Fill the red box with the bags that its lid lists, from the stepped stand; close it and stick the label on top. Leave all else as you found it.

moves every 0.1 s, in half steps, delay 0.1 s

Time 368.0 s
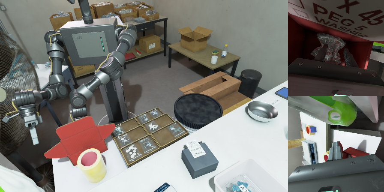C538 R361652361520575437439560551000e347649458 L399696383500589454415476454052e446607443

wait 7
L499470504498500500500
L499440508
L499410514
L507408520498502498492
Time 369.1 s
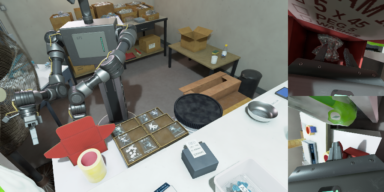C538 R361653361520575437439560551000e347649458 L399689384500588453415476454052e448603443

L516418523499514494500
L528438526500528488500
L538452527501538486500
L544458528501540486500
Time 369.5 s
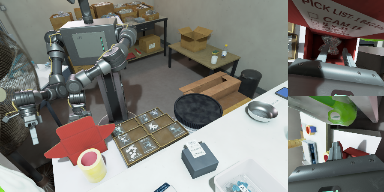C538 R361652362520575437439560551000e347649458 L402675389499588453409480464044e455592441

L547460531501540486500
L549462533501542484500e565450502
L549464533501542484500e562448505
L549464532501540486500
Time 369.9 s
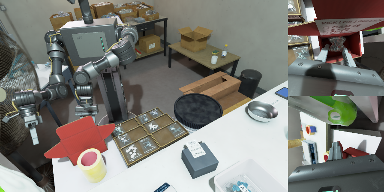C538 R361653362520575437439560551000e347649458 L411668394495588453401489490044e467583440

L551466530501540486500
L552468528501540486500
L554470526498542489500
L557472523497542495500
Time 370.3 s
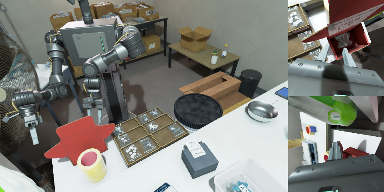C538 R361652361520575437439560551000e347649458 L420661400491589455401498517044e480575442

L559474521496542499500
L561478520496542501500
L564480518495544503500
L564482516495544503500
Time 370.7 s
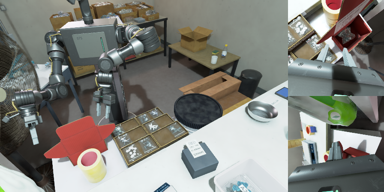C538 R361652361520575437439560551000e347649458 L430657404481588456408500540044e498572447

L561484513495542503500
L557488509496542501500
L545496500499540494500
L528504489501538484500e509488508
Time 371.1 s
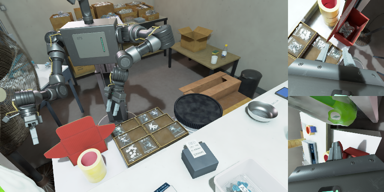C538 R361652362520575437439560551000e347649458 L443654407467586461425501566044e518574456

L514510480500536478500e472480487
L507514475501534474500
L505516472501532474500
L505514474500528478500
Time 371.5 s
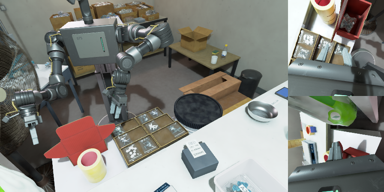C538 R361652361520575437439560551000e347649458 L446656403471591469443509582044e516572456

L505510485501518486500
hold
hold
hold
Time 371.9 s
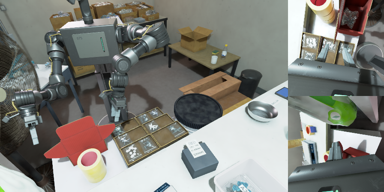C538 R361652361520575437439560551000e347649458 L447658400476593473453513587044e510570453

hold
R504508489498490510500 L496516497
R509518475495480517500 L495530495
R511528463493470525500 L491544492
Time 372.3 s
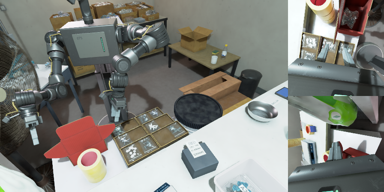C538 R362653361520575437437559550000e346649458 L447658400476593473453513587044e510570453

R511534461493470525500 L490544488498498500500
R514542458494474519500 L490544488
R516548456496482511500 L492536490500500500460
R516552456497490506500 L493524493500500500460
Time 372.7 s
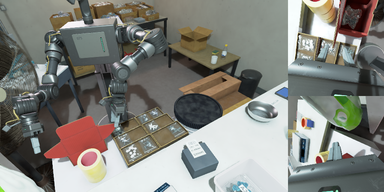C538 R364660353520575438420549534000e337644454 L445667398476593472452514587044e508576450

R514550460 L496512497500500500460
R507534475 L498504500500500500470
L500500500500500500500
hold
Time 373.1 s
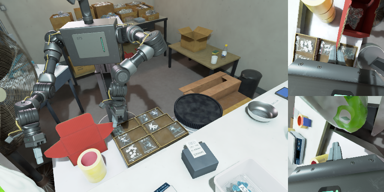C538 R366668346521575437418548531000e334640451 L444670397476593473453513587003e506579449

hold
hold
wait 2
R500500500
L500500502
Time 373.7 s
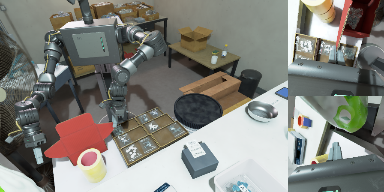C538 R366668346521575437418549531000e334640451 L444670397476593473453513587002e506579449

R503500507 L499500506498494500500
R504500513 L496500509498486502500
R505500519 L492500513498478502500
R503498519 L487502516499470504500
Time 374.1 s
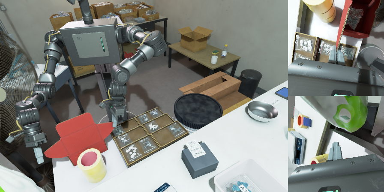C538 R367668347521575437418548531000e334641452 L444670398477593471449514585002e506579449

R499500516 L482502519501464506500
R495502513500502500500 L480502521501460506500
R494502513500504498500 L478502520501456506500e474500489
R495502517501506496500 L476502520501456506500e470498488
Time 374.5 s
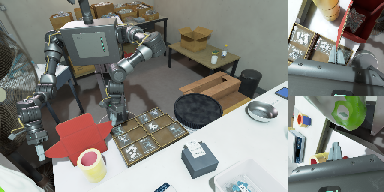C538 R367668350521575437418549531000e334644454 L441670401481592467432512572002e505580448

R494504521504510491500 L474502518501456506500
R493504525505514487500 L473500515503456507500
R495504529505518483500e520532526 L471500513503456507500
R496504534505522483500e525538531 L470500511503456507500
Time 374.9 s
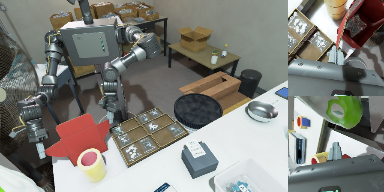C538 R365668354521575437423552537000e334648457 L437671405488592463413508549002e498580446

R499504538508524479500 L468500510501456504500
R502504543508526477500 L468500506503458505500
R506504546509528475500 L467498504501458504500
R511504549507530475500 L467498502501456504500
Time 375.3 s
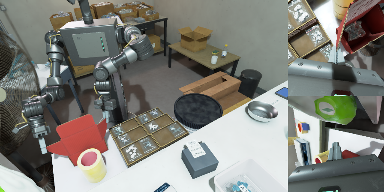C538 R364669361521575437437559550000e339655463 L431671407495592461403505522002e488580443

R517504550509532475500 L465500502500456502500
R521504549509530475500 L465500500500456502500e426492492
R526504546505520483500 L466500498500458502500e419478497
R529502540502510490500 L468500496498458502500e418474501
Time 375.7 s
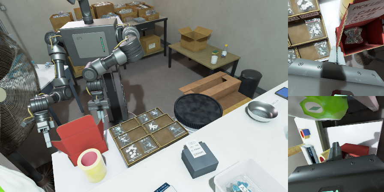C538 R367670370520575437458565564000e347662470 L425671407505592462400502493002e476581441

R534502537 L469500494498458502500e416476505
R537500531 L467500490498456502500e422488506
R538500525 L468500488498456502500e423492508
R533500520 L472500487498458502500e429498509
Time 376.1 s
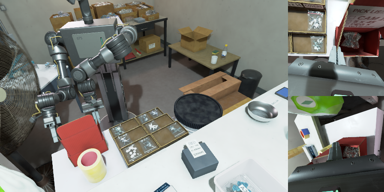C538 R372670377521575437464566566000e350666476 L419671406514592464406501465002e460576441

R522500512 L481500492498472502500e452498507
hold
L498500500
hold
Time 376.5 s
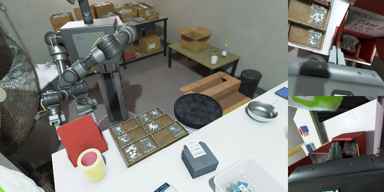C538 R377670380521575437464566566000e351667477 L415671404520592467415500447002e451576442

hold
hold
hold
L498498498
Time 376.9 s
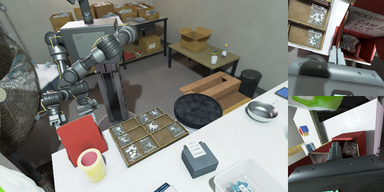C538 R377670380521575437464566566000e351667477 L415671404520592467415500448002e451576442

hold
hold
hold
R503502505504496501500 L492502499496492499500
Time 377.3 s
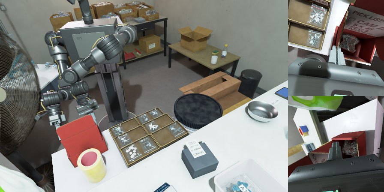C538 R377670380521575437464566566000e351667477 L415671404520592467415500448002e451576442

R507506507506494503500 L488506498491486496500
R506512511506494503500 L487512502485488493500
R497516514506496503500 L491518506480496488500
R490520519506498503500 L494524509476502485500
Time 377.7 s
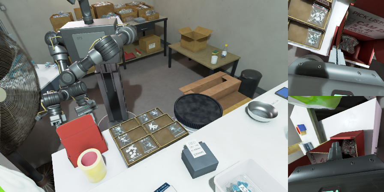C538 R378671381521577439461564567000e353667478 L414672403525590464418499442002e446578443

R488522518506500503500 L498526512475504483500
R487524516505500505500 L500526512475508483500
R484518511 L504526513479510484500
R476488500498502500500 L506524511481512484500
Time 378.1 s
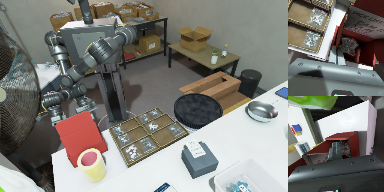C538 R376675384521579442460561568000e354668480 L413676405531582452418498443002e437583445

R468454488491502496500 L506520509484512485500
R462420477483504495500 L503514505
R463404469479504494540 L502506502496504497500
R474396456482506499540
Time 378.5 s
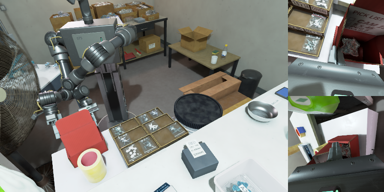C538 R370669382521576438461564566000e356667479 L414680407536571439413501450002e431588447

R492394446489508504540
R507394440494510509540
R516396438494512509540
R525398440494512509531
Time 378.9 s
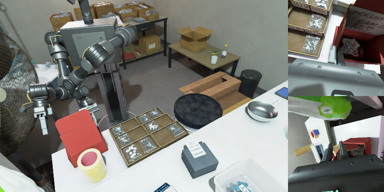C538 R368649373517570431463569562029e354658468 L414680407536570439413501451002e430588447

R536406448494512509500
R563434479
R587468512497504504500
R591496533
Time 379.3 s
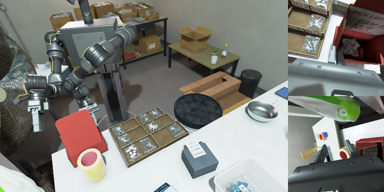C538 R374632364507569428464569562060e349645455 L414680407536570439413501450002e430588447

R575508536
R536514537
R503520537
R483522537
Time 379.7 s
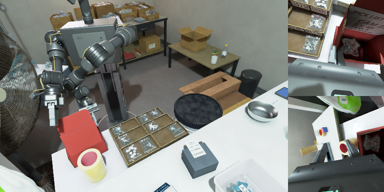C538 R388633370506568427464569562060e352645456 L414680407535571439413501451002e430588447

R480524533
R482524529
R485526526502500500500
R486528522
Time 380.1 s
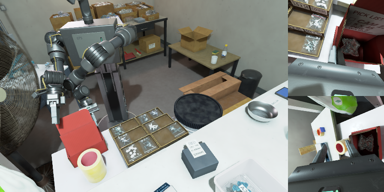C538 R385636377507568427464570562060e352652461 L414680407536570438413501451002e430588447

R488530520504500503500
R489534516504500503500
R490538512506500503500
R492540509506500503500 L500500500
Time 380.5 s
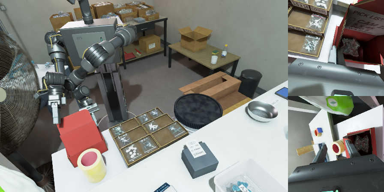C538 R383641381506569428463568563059e351656465 L414680407535570438413501451002e430588447

R495540505506500503500
R498540500507500505500
R501542496509500506500
R504540491509500506500
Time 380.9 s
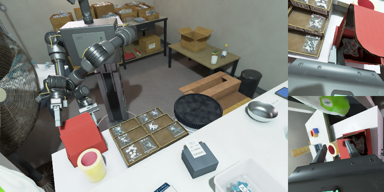C538 R382648382505572431462565565060e350659467 L414680407535570438413501451002e430588447

R504538489509500506500
R506532487509500506500
R506528487511500506497
R507524485511500506500
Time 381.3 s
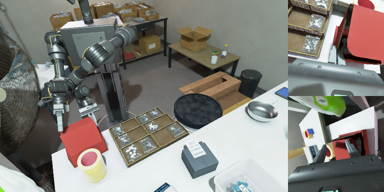C538 R383654381502576435459560569060e349658466 L414680407535571439413501451002e430588447

R507520485511500506494
R506518487511500506500
R506516489509500506496
R506514491509500504500
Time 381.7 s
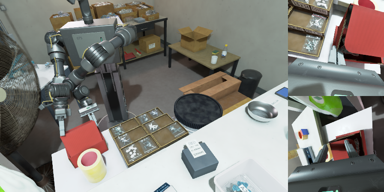C538 R384658379498581442457552574054e350655463 L414680407536571439413501450002e430588447

R506514491507500503487
R503514494509500506500
R502518498511500508497
R500518498509500506500
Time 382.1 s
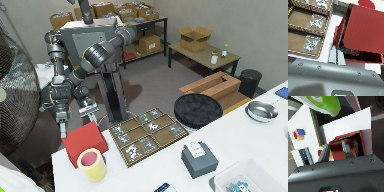C538 R385660377496584446455547576038e352652461 L414680407536571439413501450002e430588447

R501518496
hold
hold
hold
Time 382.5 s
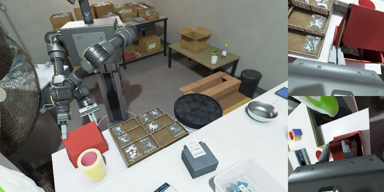C538 R385662377494586449454543578037e353650460 L414680407536570439413501450002e430589447

R498508500
L498500500500502502518
L498498500
L498498502
L498496502
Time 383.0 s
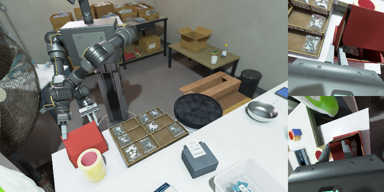C538 R385662377494586449454543578037e353651460 L414680407536570439413501450020e430588447

L497494504504500503500
L497480506515500509500
R500508498500498500500 L496468509526500515500
R500514500500494500500 L498460510533500520500e573438481
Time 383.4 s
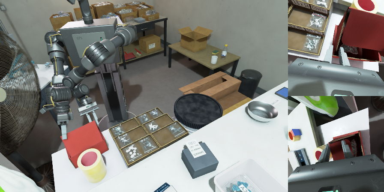C538 R385662377494586449454543578036e353651460 L413677408533575442413501451020e432586446

R499520504498492498500 L510462510532498524510e580434484
R495524507 L543464508522490526500e601440484
R492526511498498498500 L576466508513482527500
R492526511498500500500 L605472505505476527500
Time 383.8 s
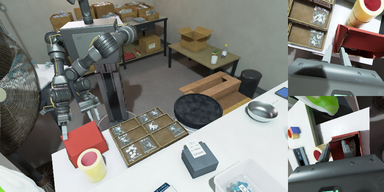C538 R385664377497586448451544576037e352653462 L416671410523587456414497449026e447574443

R494528511498500500500 L617476504503474527500
R494528509498500500500 L622482502501474527500
R495528507498500498503 L620480502501474527500
R495528507 L620480500500474524500e658486536
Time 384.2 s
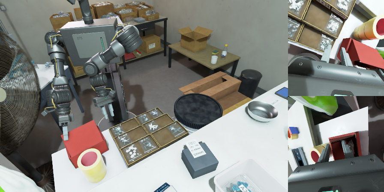C538 R383669380497585447452546575037e349657465 L439666411513591461427482434030e476569443

R495526507500500500504 L619478496500474524500e650492546
R495524505 L616480491500474524500e648496558
R493524505502500500514 L611478484494474523500e639506564
R493524507504500503500 L608480477484474519500e620510565
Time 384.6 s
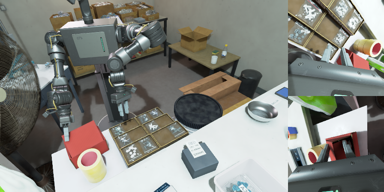C538 R383673381498584446452546574049e347659467 L461661411505592462443471423030e505568451

R492516509504500503500 L601480472475474514500e600514561
R492514511506500503497 L598480467469474513500e588518561
R492516513507500503513 L596478463467472512500
R491516515507500505500 L597478461467472512500
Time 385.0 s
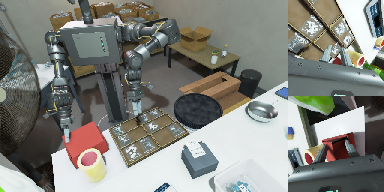C538 R381675382497585448451544575055e346660468 L480658405503585448460453421030e526570463

R491516515507500505500 L597476459470472511500
R492514513507500505500 L597478459470474511500
R489516514507500503506 L597476457468474510500
R490518512506500503500 L597476459468474510500e550528560
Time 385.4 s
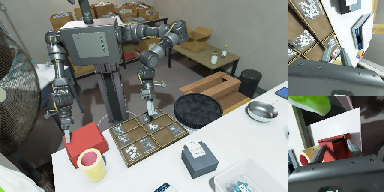C538 R380678385494587452450539577076e347661469 L499653398508574433478436427030e539576475

R492520511 L597474459468474510500
R492522509 L597474459467474512500
R492524509 L597476461467472512500
R495524507500500500500 L597476461467472512500
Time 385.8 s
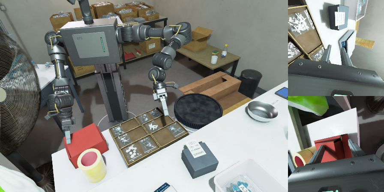C538 R379681387494588453450538578077e347663471 L517649390516559421495421439030e548582486

R495524505 L594476463470474511500
R495526503498500500500 L592476464470476511500e514520523
R495524503 L579480470474480509500e508512512
R498520502 L548488482483486505500e504508503
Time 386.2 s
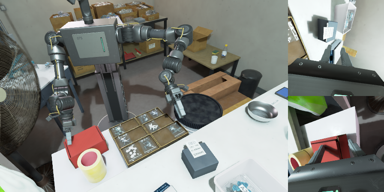C538 R378686388494588452450539577077e344664472 L535644383526545414510411457030e552587493

R498516502
R498512500
R498504500
R498482500
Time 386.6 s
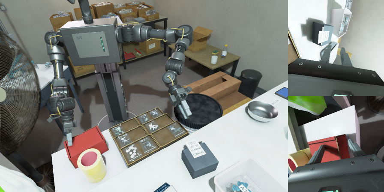C538 R378688388494587452450539577077e341664473 L539643382529540413513409462030e552588493

R503462496500500498460
R515446484494498491460
R528444471487496483460
R538444458482496478460
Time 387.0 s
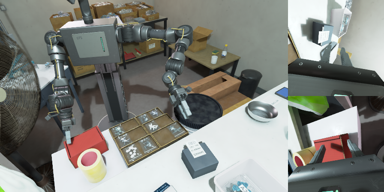C538 R380681386498587450451542576064e345664472 L539644382529541413513409462030e552588493

R541448455480494476460
R541456457482494476460
R533466465485494481467
R518478479490498488500
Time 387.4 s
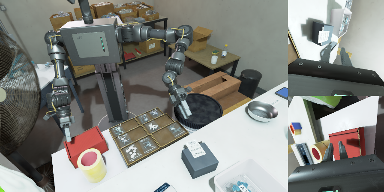C538 R386673379510580441455556569018e346661470 L539644382529541413513409462030e552588493

hold
R500498500498500498500
R500500500
hold
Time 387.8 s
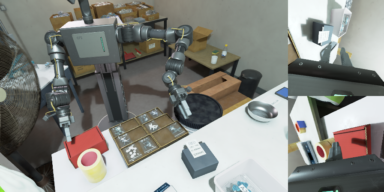C538 R389670376515577438457561566000e346660469 L539644382529541413513409462030e552588493

hold
hold
L499526492500502500500
L499552482
L499578473500504500500
